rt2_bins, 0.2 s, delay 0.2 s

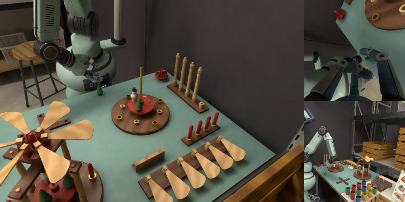R 194 -30 920, -8 75 -65, 8 -65 -76, 36, tips 0 28 102, 22 12 147, -22 12 147. Base. Camera 1016 -296 1432, -65 44 -62, 54 84 4

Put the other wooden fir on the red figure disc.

0 128 128 124 127 128 128 190 128 128 128 128 128 128 128 128 128 128 128 128
